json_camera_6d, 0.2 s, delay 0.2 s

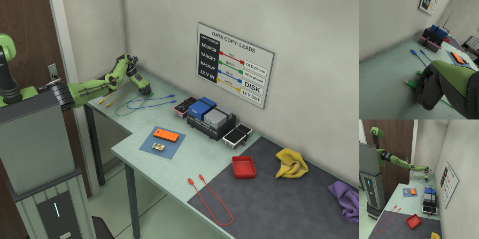R -197 -149 2200, 8 69 72, 76 42 -49, 0, tips 18 37 106, 20 52 108, 6 44 71, -10 41 64. Base. Camera 1305, 1 -76 -65
{"arm": {"position": [-0.197, -0.149, 2.200], "rotation": [0.644, -0.588, 0.489, 0.761, 0.423, -0.493], "gripper": 0.000, "thumb": [0.018, 0.037, 0.106], "index": [0.020, 0.052, 0.108], "middle": [0.006, 0.044, 0.071], "ring": [-0.010, 0.041, 0.064]}, "base": [0.000, 0.000, 0.000]}

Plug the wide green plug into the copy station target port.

{"arm": {"position": [-0.205, -0.192, 2.180], "rotation": [0.503, -0.701, 0.505, 0.850, 0.294, -0.438], "gripper": 0.000, "thumb": [0.018, 0.041, 0.105], "index": [0.020, 0.048, 0.106], "middle": [0.006, 0.044, 0.071], "ring": [-0.010, 0.041, 0.064]}, "base": [0.000, 0.000, 0.000]}
